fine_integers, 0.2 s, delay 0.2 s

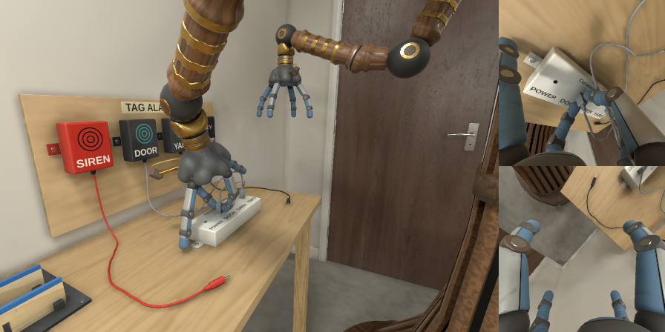R 584 43 292, 1 3 -100, 95 30 2, 195, tips 0 -110 179, 109 0 179, 0 109 179, -109 0 179. L 424 459 64, 14 -35 -93, 93 37 0, 16, tips 0 18 179, 140 0 163, 0 -18 178, -139 0 163. Base. Camera -78 767 302, 75 -62 -23, -64 -77 -1
58443,4324,29177,-18537,-25284,-455,19540,0,-10957,17893,10939,1,17899,4,10938,17899,-10938,3,17899,42379,45893,6437,15764,23197,-3127,1635,0,1836,17871,13981,12,16282,-8,-1758,17829,-13943,-27,16322,0,0,0

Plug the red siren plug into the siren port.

58469,4336,29149,-18539,-25282,-453,19540,0,-10956,17894,10935,1,17900,4,10936,17900,-10936,3,17900,41768,46616,10007,16219,23887,-2510,3194,0,2621,17894,14631,11,15671,-27,-2603,17897,-14697,-23,15716,15,-14,0
